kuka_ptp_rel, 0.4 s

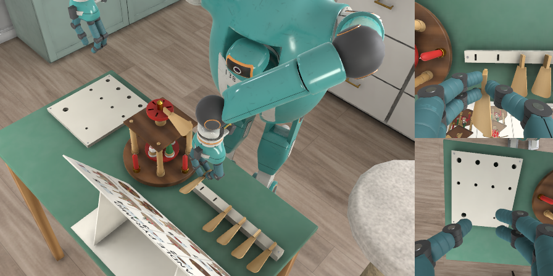R joints 66 115 -47 122 113 -86 -58, 321 -414 243, 0 0 -100, 4 100 0, 28, tips 0 -23 145, 12 22 146, -12 22 147. L joints 127 42 -120 98 -53 53 134, 447 64 129, -7 -6 -100, 25 97 -7, 1, tips 0 9 145, 12 -9 146, -12 -9 146. Torso joints 470. Base. Camera 1000 376 976, -58 -33 -75, -54 84 4

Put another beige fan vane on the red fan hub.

R: GRIP(28.4)
L: PTP_REL {A1 3.85, A2 -5.45, A3 7.55, A4 -8.44, A5 4.90, A6 9.51, A7 -6.09}
L: GRIP(0.0)
